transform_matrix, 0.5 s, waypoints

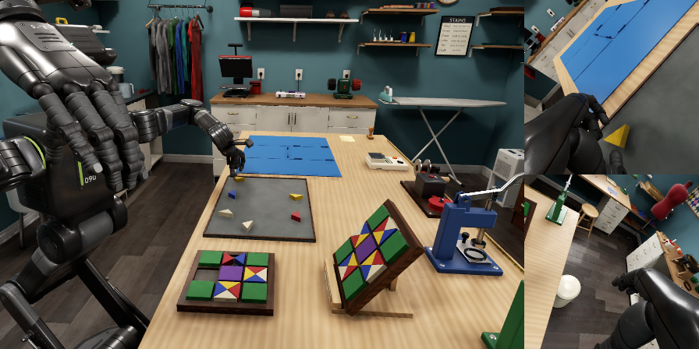R 554 -396 419, 0 0 -100, 100 0 0, 96, tips 15 -12 123, 21 106 124, 4 106 125, -13 107 122, -28 104 102. L 247 490 41, 0 5 -100, 9 -99 -5, 24, tips 16 -20 107, 17 -74 107, 6 -44 74, -10 -40 66, -21 -39 59. Camera 854 -631 540, -38 85 -36, 91 41 2
right matrix: 0.001 1.000 0.003 0.554 1.000 -0.001 0.001 -0.396 0.001 0.003 -1.000 0.419; gripper: 0.096; thumb: 0.015 -0.012 0.123; index: 0.021 0.106 0.124; middle: 0.004 0.106 0.125; ring: -0.013 0.107 0.122; little: -0.028 0.104 0.102
left matrix: 0.996 0.091 0.002 0.247 0.091 -0.995 0.046 0.490 0.006 -0.045 -0.999 0.041; gripper: 0.024; thumb: 0.016 -0.020 0.107; index: 0.017 -0.074 0.107; middle: 0.006 -0.044 0.074; ring: -0.010 -0.040 0.066; little: -0.021 -0.039 0.059

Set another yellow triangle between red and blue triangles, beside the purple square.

right matrix: 0.001 1.000 0.003 0.555 1.000 -0.001 0.000 -0.397 0.000 0.003 -1.000 0.418
left matrix: 0.993 0.118 -0.008 0.239 0.118 -0.992 0.044 0.498 -0.003 -0.045 -0.999 0.035
